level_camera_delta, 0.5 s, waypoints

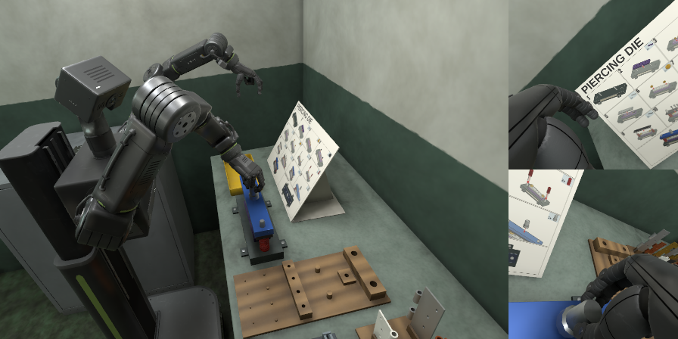R -52 522 713, -1 100 2, 88 2 -48, 18, tips 12 24 105, 20 55 105, 5 54 104, -8 36 47, -18 35 43. L -51 347 1081, 0 100 0, -98 0 -19, 65, tips 13 0 104, 20 -78 105, 5 -78 105, -8 -34 56, -18 -33 50. Base. Camera 680, -5 54 84, 100 9 0

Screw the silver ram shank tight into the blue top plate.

R499495500499545500485t503518495i498491497m500494498r500499500l500500500 L500500500500500500501t500501500i500499500m500500500r500500499l500500499
